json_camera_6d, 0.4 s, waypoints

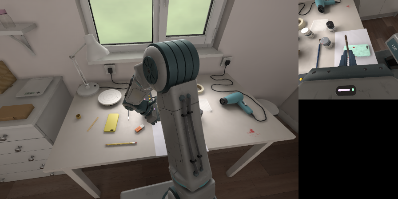R 90 109 708, 76 46 47, 6 67 -74, 5. Base. Head -11 42. Camera 1421, 0 -74 -67
{"arm": {"position": [0.090, 0.109, 0.708], "rotation": [0.650, -0.589, -0.481, 0.055, 0.667, -0.743], "gripper": 0.005}, "base": [0.000, 0.000, 0.000], "head": [-0.197, 0.740]}

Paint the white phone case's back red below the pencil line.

{"arm": {"position": [0.090, 0.099, 0.719], "rotation": [0.651, -0.579, -0.491, 0.041, 0.673, -0.739], "gripper": 0.000}, "base": [0.000, 0.000, 0.000], "head": [-0.197, 0.740]}
